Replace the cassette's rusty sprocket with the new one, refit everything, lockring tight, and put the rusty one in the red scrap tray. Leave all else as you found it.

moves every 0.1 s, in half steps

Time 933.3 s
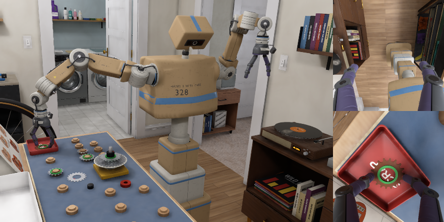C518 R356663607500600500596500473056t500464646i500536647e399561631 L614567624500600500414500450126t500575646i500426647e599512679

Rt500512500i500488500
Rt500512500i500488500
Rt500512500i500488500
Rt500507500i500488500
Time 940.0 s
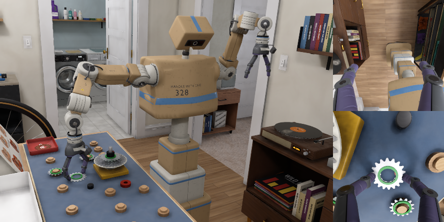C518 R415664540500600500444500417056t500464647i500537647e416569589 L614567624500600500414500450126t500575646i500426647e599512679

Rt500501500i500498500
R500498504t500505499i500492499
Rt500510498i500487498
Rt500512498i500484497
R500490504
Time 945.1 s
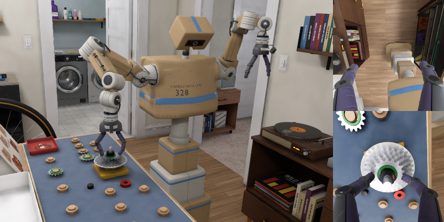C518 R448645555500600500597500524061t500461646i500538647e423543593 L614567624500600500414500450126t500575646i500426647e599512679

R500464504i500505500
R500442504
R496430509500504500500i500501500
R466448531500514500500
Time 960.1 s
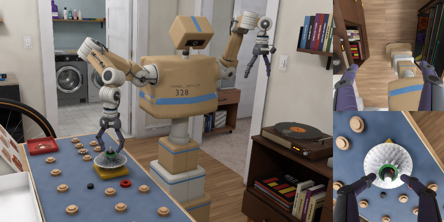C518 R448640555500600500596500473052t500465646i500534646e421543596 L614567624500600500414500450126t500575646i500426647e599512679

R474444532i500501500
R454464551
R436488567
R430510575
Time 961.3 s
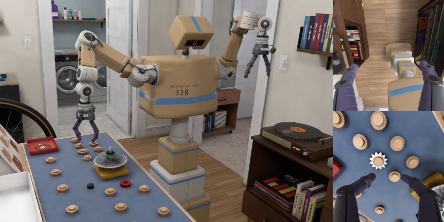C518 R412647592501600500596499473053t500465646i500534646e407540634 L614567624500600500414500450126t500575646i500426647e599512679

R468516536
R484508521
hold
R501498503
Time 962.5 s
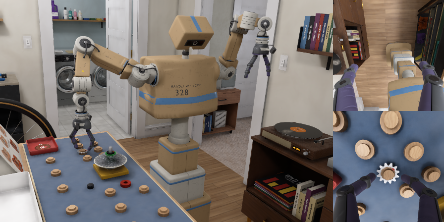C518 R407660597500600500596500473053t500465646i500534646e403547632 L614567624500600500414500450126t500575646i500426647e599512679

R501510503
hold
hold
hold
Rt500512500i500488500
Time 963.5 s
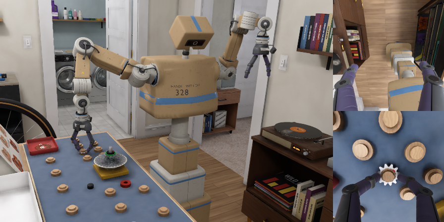C518 R407662597500600500596500473035t500475646i500526647e403548631 L614567624500600500414500450126t500575646i500426647e599512679

R499494502
R501482503
R504462500
R512442492
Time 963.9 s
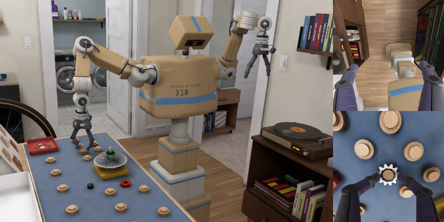C518 R407658596500600500596500473035t500475646i500526647e404546633 L614567624500600500414500450126t500575646i500426647e599512679

R526432477
R543430458
R559436444
R567442436
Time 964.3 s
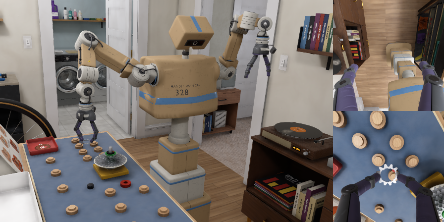C518 R415645588500600500596500473035t500475646i500526647e408540631 L614567624500600500414500450126t500575646i500426647e599512679

R569446433
R569448433
R571452432
R573458428
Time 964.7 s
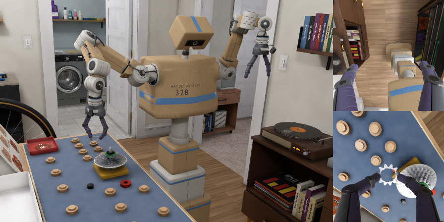C518 R430635574499600500596501473035t500475646i500526647e411539618 L614567624500600500414500450126t500575646i500426647e599512679

R573470428
R576480427
R566490438
R550494455
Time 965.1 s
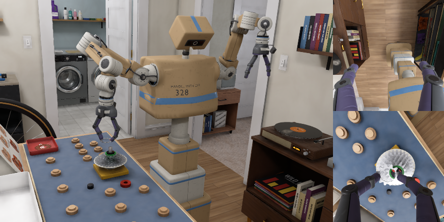C518 R444631559499600501596501473035t500475646i500526647e419539602 L614567624500600500414500450126t500575646i500426647e599512679

R530496472
R514496489
hold
hold
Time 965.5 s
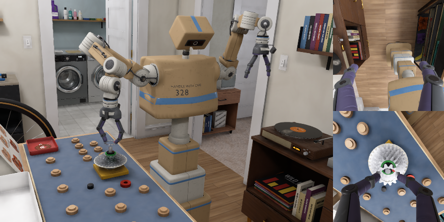C518 R448631555500600500596500473035t500475646i500526647e422539598 L614567624500600500414500450126t500575646i500426647e599512679

hold
R501512503
R500528504
R500538504
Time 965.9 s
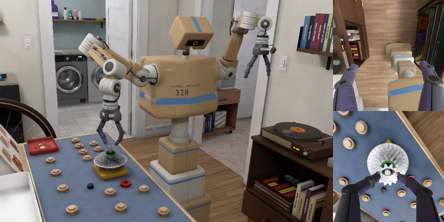C518 R448633555500600500596500473035t500475646i500526647e421541597 L614567624500600500414500450126t500575646i500426647e599512679

R500538504
R501530503
R500520504
R501512503
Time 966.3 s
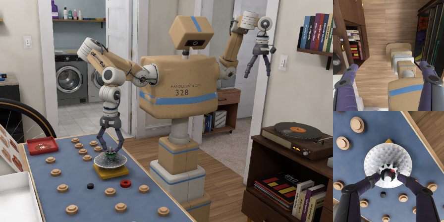C518 R448641555500600500596500473035t500475646i500526647e421545595 L614567624500600500414500450126t500575646i500426647e599512679

R500510504
hold
R501500503
hold
hold
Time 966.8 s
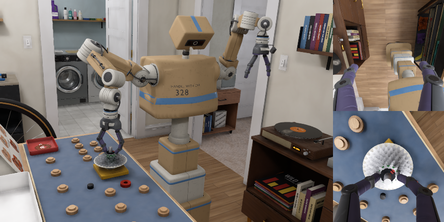C518 R448642555500600500596500473035t500474646i500526647e421546594 L614567624500600500414500450126t500575646i500426647e599512679

R501496503t500505499
Rt500502500i500496499
R501494503t500496500i500503500
R500490504t500492500i500508500
R500476504t500491500i500509500
R502462501500496500500t500494500
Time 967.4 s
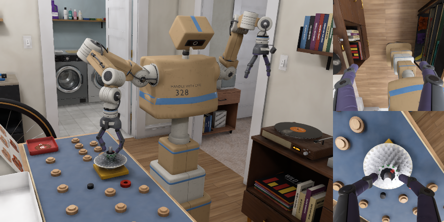C518 R448641555500600500596500473047t500468646i500531647e421545595 L614567624500600500414500450126t500575646i500426647e599512679

R512454488500482500500i500503500
R523454473500462500500
R535472457500442500500
R542494447500428500500
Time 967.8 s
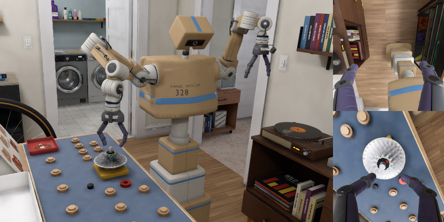C518 R452633549500600500600500497052t500465646i500534646e427539593 L614567624500600500414500450126t500575646i500426647e599512679

R544514443500420500500
R541524449498418499500
R536534455498420499500
R534544461498420499500
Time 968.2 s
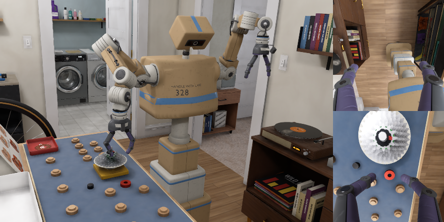C518 R461638538500600501585500552052t500465646i500534646e441539583 L614567624500600500414500450126t500575646i500426647e599512679

R530552463498420499500e549536456
R527558466498422499500e543542458
R522550473498434499500
R516536481498450499500
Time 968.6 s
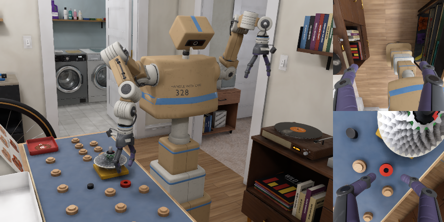C518 R467650530500600501547499589052t500465646i500534646e451546575 L614567624500600500414500450126t500575646i500426647e599512679

R509518491498472499500
hold
hold
hold
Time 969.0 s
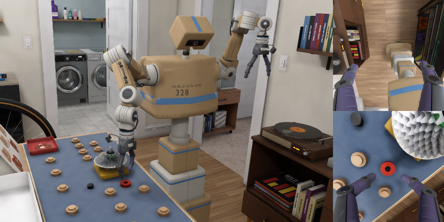C518 R468653529500600501535499594052t500465646i500534646e453548573 L614567624500600500414500450126t500575646i500426647e599512679

hold
hold
R501516503
R501534503
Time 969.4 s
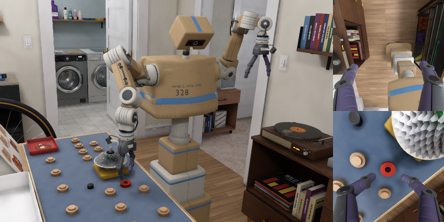C518 R468655529500600501535499594052t500465646i500534646e453549573 L614567624500600500414500450126t500575646i500426647e599512679

R499542502
R499542502498500499500
R501532503
R501522503
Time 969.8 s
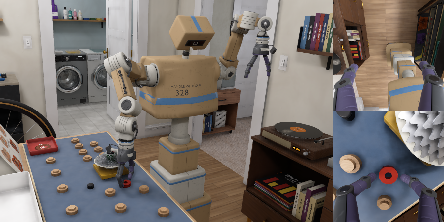C518 R468663528500600500535500594052t500465646i500534646e454555571 L614567624500600500414500450126t500575646i500426647e599512679

R500508504
R500502504
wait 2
Rt500505500i500495500
hold
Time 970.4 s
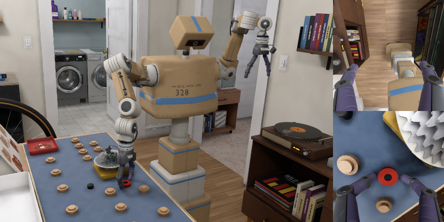C518 R468665529500600500535500594051t500466646i500534646e454556570 L614567624500600500414500450126t500575646i500426647e599512679

hold
Rt500505500i500495500
Rt500505500i500495500
Ri500495500
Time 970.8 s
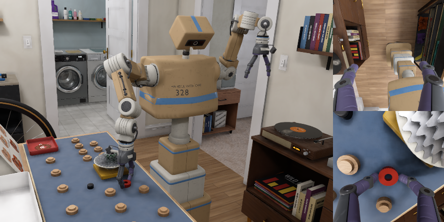C518 R468665529500600500535500594039t500473646i500528647e454556570 L614567624500600500414500450126t500575646i500426647e599512679

Rt500505500i500495500
Rt500502499i500497499
Rt500505498i500490497
Rt500509497i500484495
R501494503t500511497i500483495
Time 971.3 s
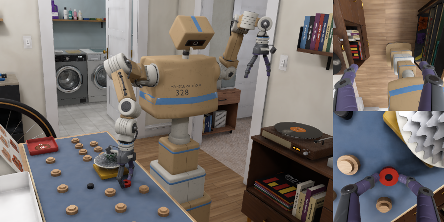C518 R468665529500600500535500594035t500474646i500526646e454556570 L614567624500600500414500450126t500575646i500426647e599512679

R501480503
R501460503t500511497
R499436506
R496418509500498500500
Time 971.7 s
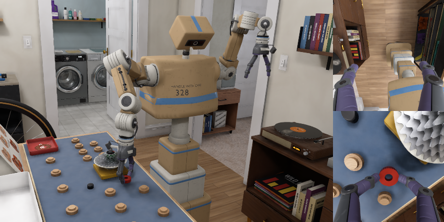C518 R468658529500600500535500594035t500475646i500526646e452551572 L614567624500600500414500450126t500575646i500426647e599512679

R493414515500484500500e482458525
R489424519500468500500e475466526
R484438526502450501500e476472524
R479446530501434503500e481468527
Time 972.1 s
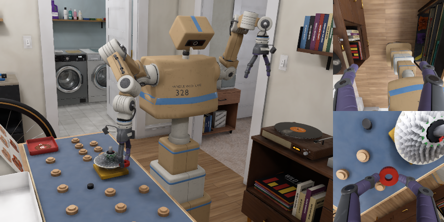C518 R465642532501600500515500599035t500475646i500526646e446542579 L614567624500600500414500450126t500575646i500426647e599512679

R478452534499426502500e476472528
R476458537500426500500e473474529
R474466541502426501500e477474531
R471474544502424501500
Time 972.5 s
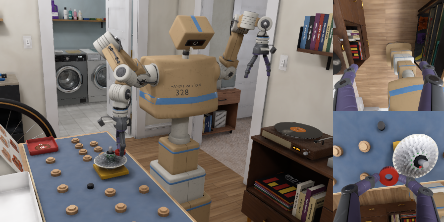C518 R460634539500600500462501592035t500475646i500526646e440536586 L614567624500600500414500450126t500575646i500426647e599511679

R469482547501424503500
R467488548500424500500
R465496552500424500500
R466502550500428500500e469496530
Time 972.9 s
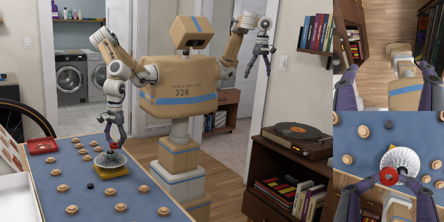C518 R453632548501600500419501559035t500475646i500526646e434532594 L614567624500600500414500450126t500575646i500426647e599512679

R468504545501438503500e467506524
R475504535501450503500
R488500521500472500500
hold
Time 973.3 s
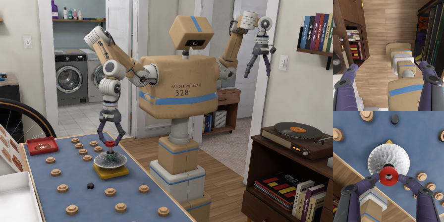C518 R448633555500600500404500527035t500475646i500526646e428532599 L614567624500600500414500450126t500575646i500426647e598512679

hold
hold
hold
hold
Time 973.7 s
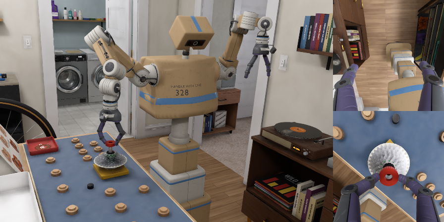C518 R448633555500600500404500527035t500475646i500526646e428532599 L614567624500600500414500450126t500575646i500426647e599512679

R501500503
R501504503
R501508503
R501508503
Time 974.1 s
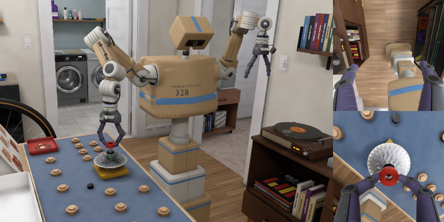C518 R448635555500600500404500527035t500475646i500526646e428533599 L614567624500600500414500450126t500575646i500426647e599512679

R501508503
R501508503
R501508503
R501510503
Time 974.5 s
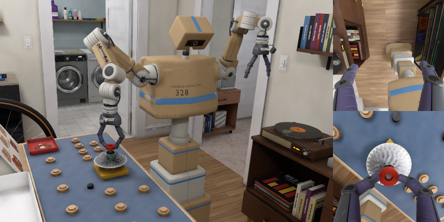C518 R448638555500600500404500527035t500475646i500526646e428534597 L614567624500600500414500450126t500575646i500426647e599512679

R501510503
R501508503
R500506504
R500508504
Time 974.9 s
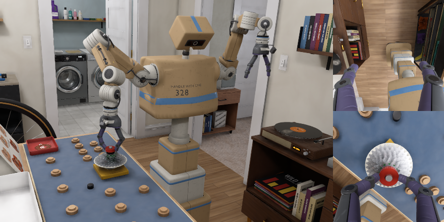C518 R448640555500600500404500527035t500475646i500526646e427535596 L614567624500600500414500450126t500575646i500426647e599512679

R501508503
R501506503
hold
R501496503
hold
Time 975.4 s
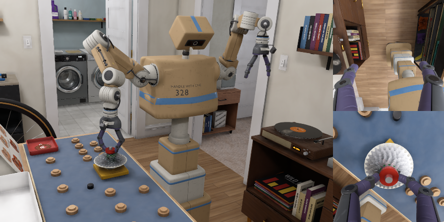C518 R448641555500600500404500527034t500475646i500526646e427536595 L614567624500600500414500450126t500575646i500426647e599512679

hold
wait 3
R501498503500514500500
R501498503500528500500
R501496503500544500500
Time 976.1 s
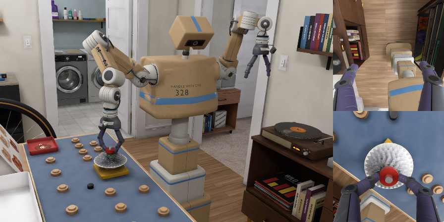C518 R448641555500600500407500536034t500475646i500526646e427537595 L614567624500600500414500450126t500575646i500426647e599512679

R501496503500560500500
R501498503500582500500
R501498503500598500500
R501496503500608500500
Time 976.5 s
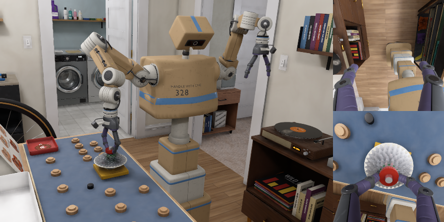C518 R448641555500600500439500579034t500475646i500526646e425539595 L614567624500600500414500450126t500575646i500426647e599512679

R501498503500612500500
R501498503500612500500
R501498503500610500500
R499498502500608500500
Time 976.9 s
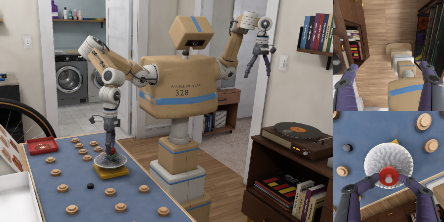C518 R448641555500600500514500599034t500475646i500526646e422543595 L614567624500600500414500450126t500575646i500426647e599512679

R499496502500608500500
R500498504500610500500
R500498504500610500500
R500498504500610500500
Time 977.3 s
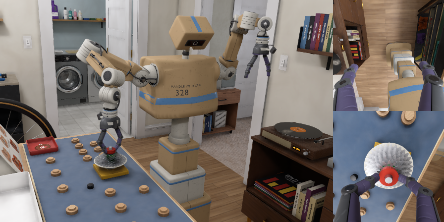C518 R448641555500600500580500560034t500475646i500526646e419547595 L614567624500600500414500450126t500575646i500426647e599512679

R500496504500610500500
R500498504500612500500
R500498504500610500500
R500498504500608500500
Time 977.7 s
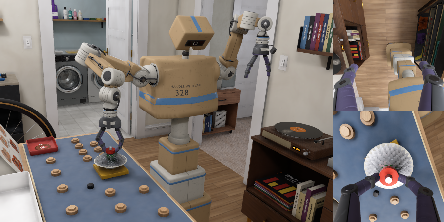C518 R448641555500600500599500486034t500475646i500526646e418550595 L614567624500600500414500450126t500575646i500426647e599512679

R500498504500610500500
R500498504501610498500e505494498
R500498504501612498500
R500496504500610500500
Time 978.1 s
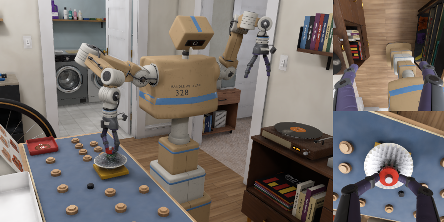C518 R448641555500600500561500421034t500475646i500526646e417550595 L614567624500600500414500450126t500575646i500426647e599512679

R500496504500608500500e499508497
R502498505500594500500e505492498
R502498505500572500500
R500498504500542500500
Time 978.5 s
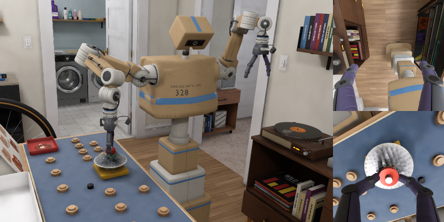C518 R448641555500600500499500400034t500475646i500526646e417550595 L614567624500600500414500450126t500575646i500426647e599512679

R501498503498516499500
hold
hold
Rt500508498i500488498
Rt500503499i500496499
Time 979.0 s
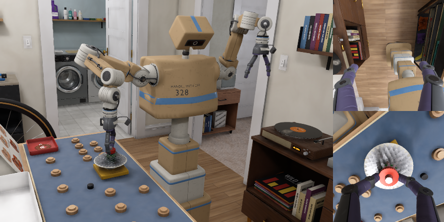C518 R448641555500600500492500400036t500474646i500527646e417551595 L614567624500600500414500450126t500575646i500426647e599512679

Rt500499500i500501500
Rt500497500i500503500
Rt500495500i500505500
Ri500504500
R500496504t500497500i500502500
Rt500498500i500501500
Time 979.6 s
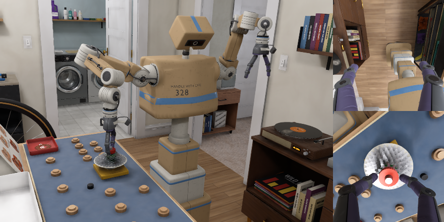C518 R448642555500600500492500400045t500469646i500531646e417551595 L614567624500600500414500450126t500575646i500426647e599512679

R500496504500496500500
R501496503500478500500i500501500
R499496502499456502500
R499496502499426502500e512482497
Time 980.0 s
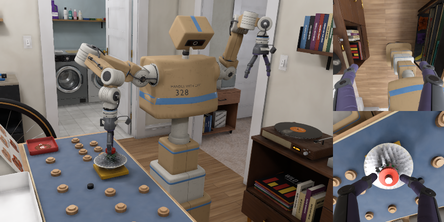C518 R448642555500600500514500401047t500468646i500532646e417550595 L614567624500600500414500450126t500575646i500426647e599512679

R501496503500404500500
R501496503500396500500
R501496503500392500500
R501498503500392500500
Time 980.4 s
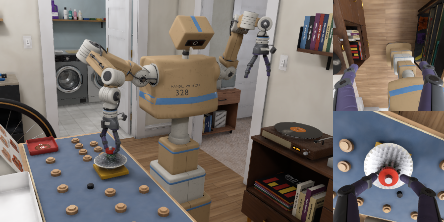C518 R448641555500600500578500438047t500468646i500532646e419546595 L614567624500600500414500450126t500575646i500426647e599512679

R501496503500392500500
R501496503500392500500
R501496503500390500500
R503496503500392500500e516480499
